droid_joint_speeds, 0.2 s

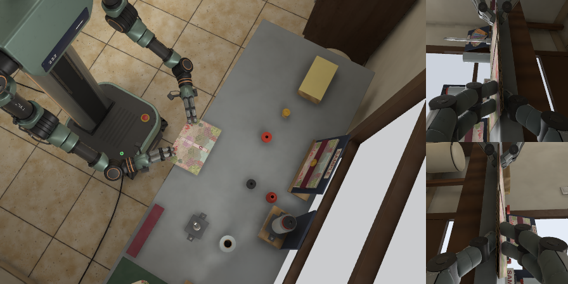R joints -2 1 58 114 -54 -130, 493 -73 762, 67 73 -7, 5 5 100, 0, tips 0 -6 145, 12 9 147, -12 11 144. L joints 0 3 56 114 -56 -129, 497 87 766, 65 -76 -7, -4 5 -100, 0, tips 0 9 145, 12 -6 146, -12 -6 146. Torso joints 754. Base. Camera 814 -322 2189, -13 25 -96, 87 49 1

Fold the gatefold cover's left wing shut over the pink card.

[0.00, 0.00, 0.00, 0.00, 0.00, 0.00, 1.00, 0.000, 0.000, 0.000, 0.000, 0.000, 0.000, 0.000, 0.000, 0.000, 0.01, -0.01, -0.01, -0.01, 0.00, -0.01, 1.00, 0.000, 0.009, 0.008, 0.000, -0.008, 0.007, 0.000, -0.014, 0.010, 0.000, 0.000, 0.000, 0.00]
